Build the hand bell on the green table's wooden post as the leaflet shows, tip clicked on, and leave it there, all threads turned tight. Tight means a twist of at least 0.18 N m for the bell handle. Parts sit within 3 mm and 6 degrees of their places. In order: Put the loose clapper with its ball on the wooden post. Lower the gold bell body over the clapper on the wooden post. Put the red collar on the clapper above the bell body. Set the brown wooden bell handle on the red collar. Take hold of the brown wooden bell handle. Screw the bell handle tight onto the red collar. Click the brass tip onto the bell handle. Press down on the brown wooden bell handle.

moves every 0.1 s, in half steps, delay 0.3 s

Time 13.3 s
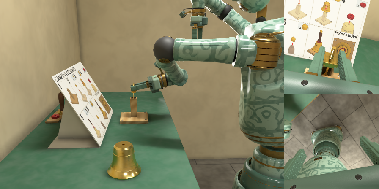C514 R571519584501600500541500591110e619479636 L488566546402521498498500600027e523518487

L501514497
L502516499
L503510501
hold
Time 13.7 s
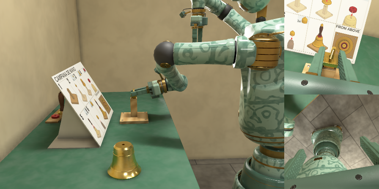C514 R571519584501600500541500591110e619479636 L488571546402521498498500600027e523522488

hold
hold
L502502499500500500519
hold
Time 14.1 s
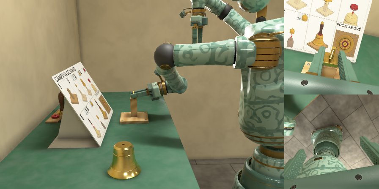C514 R571519584501600500541500591110e619479636 L487574546402521498498500600027e524523488

hold
L502498499
L513490500
L533480499e500490504
L548474499
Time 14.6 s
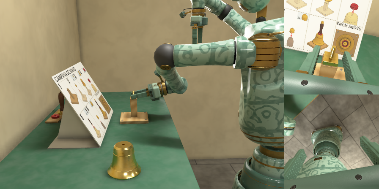C514 R571519584501600500541500591110e619479636 L488574546402521498498500600046e524524488

L553470499
L539472485501498497500
L520476459500496496500
L500480431503490492540
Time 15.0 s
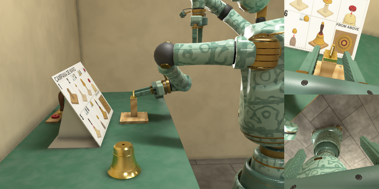C514 R571519584501600500541500591110e619479636 L494571546402521499499500600046e524522489

L485486405503482483540e489446436
L478490391505472473535e492442424
L475492385504464467500
L477498384504460462500
